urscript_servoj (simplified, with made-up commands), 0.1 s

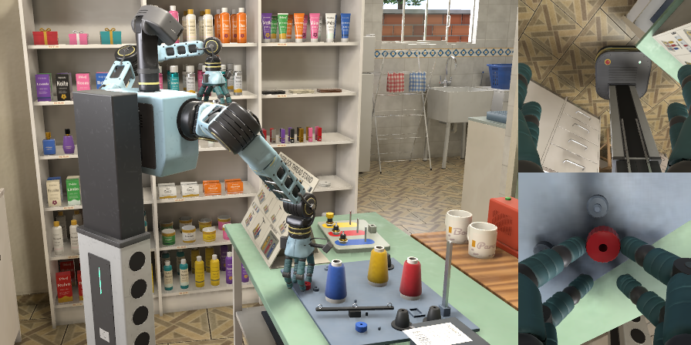R joints 75 130 -126 122 70 -45 162, 121 -500 27, 0 0 -100, -96 -27 0, 24, tips 19 -21 131, 19 19 131, -19 19 131, -19 -18 131. L joints 128 34 -107 88 -59 97 -38, 472 146 417, 0 0 -100, 0 -100 0, 112, tips 19 66 131, 19 -66 131, -19 -66 131, -19 66 131. Torso joints 735. Base. Camera -1008 -1306 672, 75 62 -24, 64 -77 -1
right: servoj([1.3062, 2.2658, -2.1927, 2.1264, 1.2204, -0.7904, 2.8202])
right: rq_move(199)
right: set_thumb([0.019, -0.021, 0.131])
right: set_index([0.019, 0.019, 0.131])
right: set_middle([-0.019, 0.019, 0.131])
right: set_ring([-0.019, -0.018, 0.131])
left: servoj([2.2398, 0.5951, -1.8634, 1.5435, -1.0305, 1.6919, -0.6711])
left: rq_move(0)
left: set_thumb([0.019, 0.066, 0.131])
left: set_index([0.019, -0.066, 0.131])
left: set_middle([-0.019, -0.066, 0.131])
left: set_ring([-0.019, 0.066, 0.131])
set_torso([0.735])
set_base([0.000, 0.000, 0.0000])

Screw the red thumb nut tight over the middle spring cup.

right: servoj([1.3067, 2.2648, -2.1930, 2.1255, 1.2209, -0.7907, 2.8200])
right: rq_move(237)
right: set_thumb([0.018, -0.015, 0.129])
right: set_index([0.019, 0.009, 0.128])
right: set_middle([-0.019, 0.011, 0.128])
right: set_ring([-0.019, -0.010, 0.128])
set_base([0.000, 0.000, 0.0001])
